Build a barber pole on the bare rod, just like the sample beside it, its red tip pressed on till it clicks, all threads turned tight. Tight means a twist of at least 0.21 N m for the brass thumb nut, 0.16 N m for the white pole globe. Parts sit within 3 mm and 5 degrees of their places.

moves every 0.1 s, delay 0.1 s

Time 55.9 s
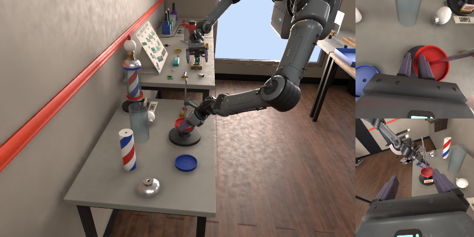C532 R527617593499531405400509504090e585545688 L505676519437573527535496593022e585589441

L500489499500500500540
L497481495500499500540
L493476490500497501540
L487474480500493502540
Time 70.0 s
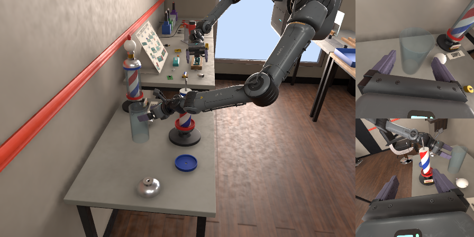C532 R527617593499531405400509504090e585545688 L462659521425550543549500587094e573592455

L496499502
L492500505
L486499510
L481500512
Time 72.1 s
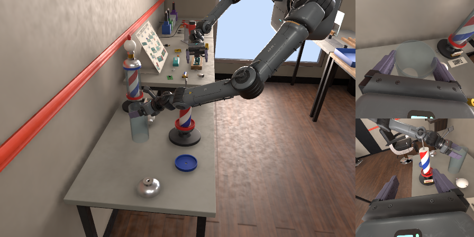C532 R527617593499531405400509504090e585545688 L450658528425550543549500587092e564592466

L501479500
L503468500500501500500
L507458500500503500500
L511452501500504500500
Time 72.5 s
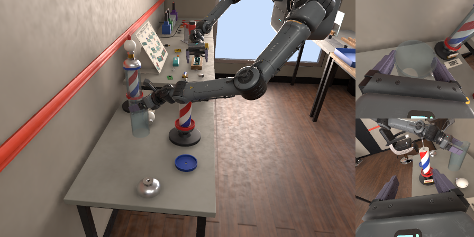C532 R527617593499531405400509504090e585545688 L452645528425550544551500586092e565588458

L513450501500504500500
L514451501500504500500
L515451502500504500500
L517450502500504500500
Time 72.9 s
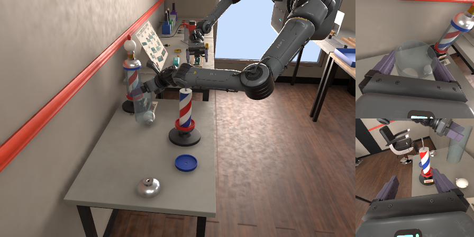C532 R527617593499531405400509504090e585545688 L459623528428551548556500583092e567580446

L519451502500504500500
L520452502500504500500
L521453502501504500500
L523453502501505500500
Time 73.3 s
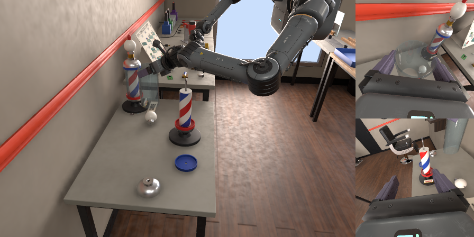C532 R527617593499531405400509504090e585545688 L468602529431551552560500580092e568572438

L525454502500505500500
L526455502500504500500
L527456502500504500500
L529458502500504500500
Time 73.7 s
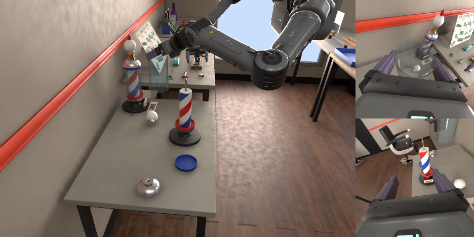C532 R527617593499531405400509504090e585545688 L480582530435551556565500576092e569564432

L531462502501504500500
L533466503501504500500
L535473503500504500500
L536482503500504500500
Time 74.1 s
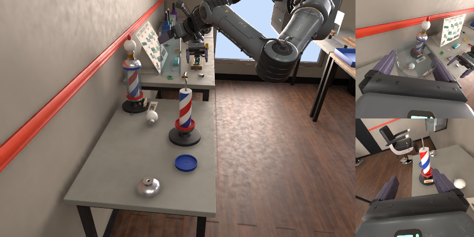C532 R527617593499531405400509504090e585545688 L495568531438550560570500572092e572556427

L533494503501504500500
L528506502501503500500
L519511501501502500500
L511511501500502500500
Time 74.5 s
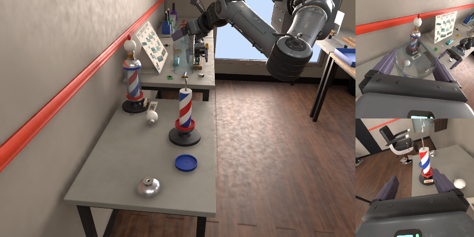C532 R527617593499531405400509504090e585545688 L507569532440550563573500569092e578554422

L505508501
L502504500
hold
hold
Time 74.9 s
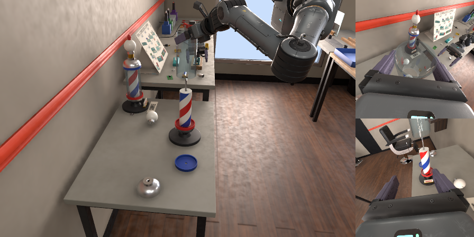C532 R527617593499531405400509504090e585545688 L508571532441550564573500568092e580554421

hold
L500506500
L501515500
L501529500
L500541499
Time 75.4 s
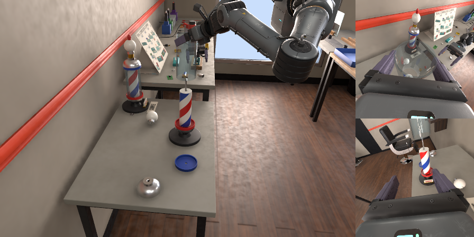C532 R527617593499531405400509504090e585545688 L509576532441550564573500568092e582556421

L500549499
L501553500
L501554500
L500553500
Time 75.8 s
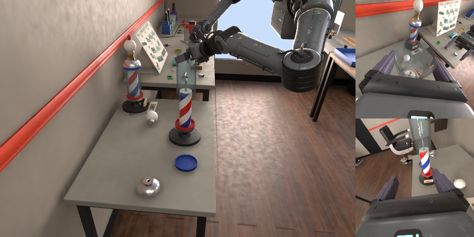C532 R527617593499531405400509504090e585545688 L509598532441550564573500568092e588565422

L500553499
L501552500
L501547500
L500539500
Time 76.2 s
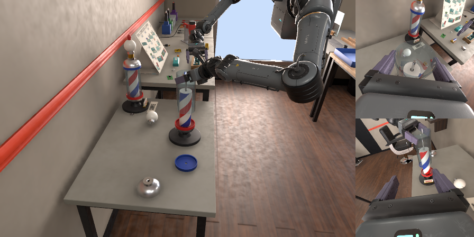C532 R527617593499531405400509504090e585545688 L509622532441550564573500568092e592575426

L500528500
L500518500
L500510499
L500504500
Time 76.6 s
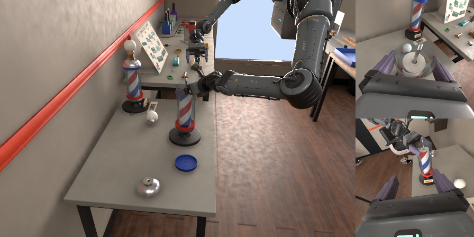C532 R527617593499531405400509504090e585545688 L509633532441550564573500568092e593579428

L500501500
hold
hold
hold
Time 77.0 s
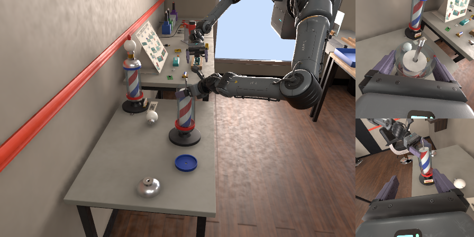C532 R527617593499531405400509504090e585545688 L509634532441550564573500568092e593579428

L500500500502500502500
L499502501503500504500
L500505500
L500506500501500501500
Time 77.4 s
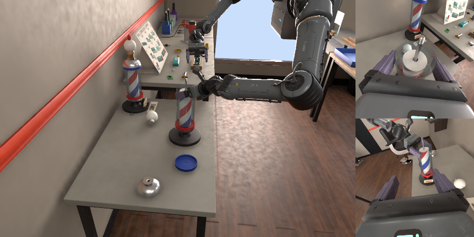C532 R527617593499531405400509504090e585545688 L509635532440546565573501568092e594581429

L500507500
L500508500500500500510
hold
L500501500
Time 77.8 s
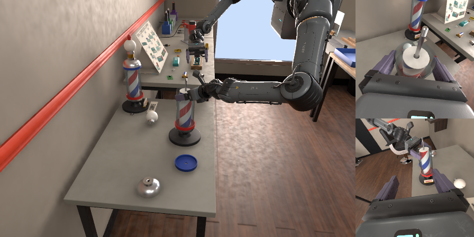C532 R527617593499531405400509504090e585545688 L509638532439546565573501568092e595582429

hold
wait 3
L503500497
L506500493
L512500488
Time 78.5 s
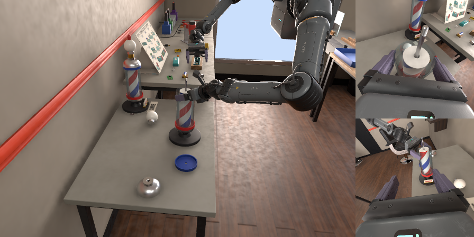C532 R527617593499531405400509504090e585545688 L509638531440546565573501568094e596581428

L516500483
L518501479500499499500
L518502476500497498460
L518506471498493496460
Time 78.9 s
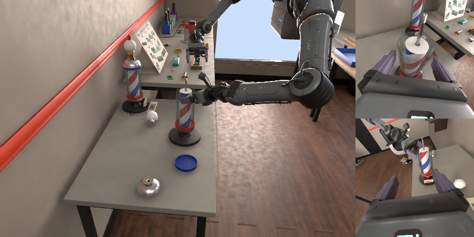C532 R527617593499531405400509504090e585545688 L517638523439547564573500569094e601573422

L517512467497489493460
L511520465497486492460
L505528465496483492460
L500535468496482492469
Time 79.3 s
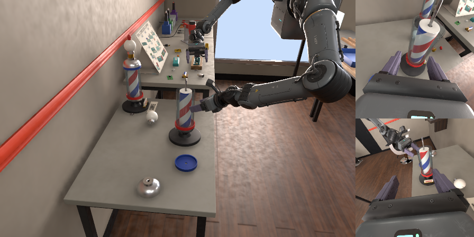C532 R527617592499531405400509504090e585545688 L523645508434556551559496581055e606568418

L495540471496481492500
L491543475496481492500
L489544479496482493500
L486544484497482495500
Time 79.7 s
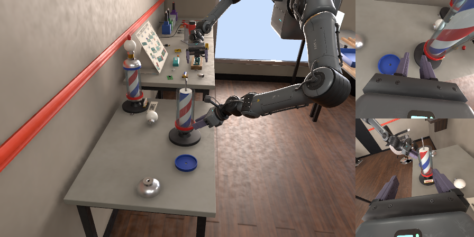C532 R527617593499531405400509504090e585545688 L520663496430566528533495594030e607579424

L485543488497482495500
L487538492497484496500
L488531494497487497500
L491524496498491498500
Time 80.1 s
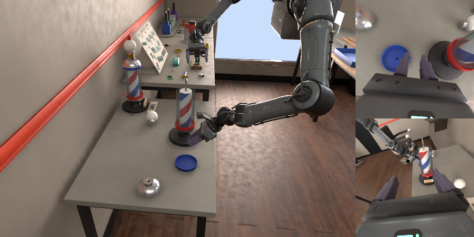C532 R527617593499531405400509504090e585545688 L514681491430572507508498600030e606593437

L493516497498493499500
L497509498
L499504500
hold
